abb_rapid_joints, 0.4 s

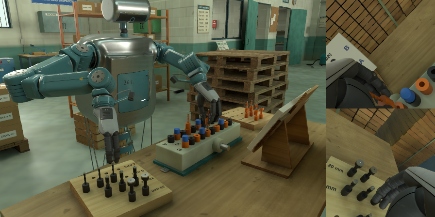R joints 61 70 -53 110 43 -84 73, 524 -425 912, 0 0 -100, 81 -59 0, 28, tips 15 25 125, 24 68 126, 6 68 125. L joints 82 0 -68 74 34 -86 58, 602 -54 939, 0 0 -100, -100 10 0, 11, tips 15 -34 123, 24 -60 125, 6 -60 124. Torso joints 256. Base. Camera 1075 -812 1238, -65 71 -28, 74 67 -2
T_ROB_R: MoveAbsJ [61.2,69.6,-52.5,110.4,43.3,-83.7,72.7], vmax, fine, tool0;
T_ROB_R: g_MoveTo 27.8;
T_ROB_R: Set_thumb [14.9,25.4,124.8];
T_ROB_R: Set_index [24.3,68.4,125.6];
T_ROB_R: Set_middle [6.2,68.0,125.2];
T_ROB_L: MoveAbsJ [82.0,-0.5,-67.7,73.6,33.9,-86.3,58.3], vmax, fine, tool0;
T_ROB_L: g_MoveTo 10.7;
T_ROB_L: Set_thumb [15.2,-34.1,123.4];
T_ROB_L: Set_index [23.8,-59.7,124.9];
T_ROB_L: Set_middle [6.4,-59.8,124.5];
Set_torso [256.2];
Set_base [0.0,0.0,0.0];

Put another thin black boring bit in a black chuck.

T_ROB_R: MoveAbsJ [60.8,70.0,-52.5,110.1,43.3,-82.9,72.5], vmax, fine, tool0;
T_ROB_R: g_MoveTo 27.7;
T_ROB_R: Set_thumb [14.8,25.4,124.8];
T_ROB_R: Set_index [24.2,68.5,125.6];
T_ROB_R: Set_middle [6.2,67.5,125.3];
T_ROB_L: MoveAbsJ [81.8,-0.5,-67.8,73.7,33.7,-86.0,58.4], vmax, fine, tool0;
T_ROB_L: g_MoveTo 0.0;
T_ROB_L: Set_thumb [16.5,-49.0,118.5];
T_ROB_L: Set_index [21.9,-52.7,122.9];
T_ROB_L: Set_middle [6.0,-53.3,121.4];
Set_base [0.1,0.0,0.0];
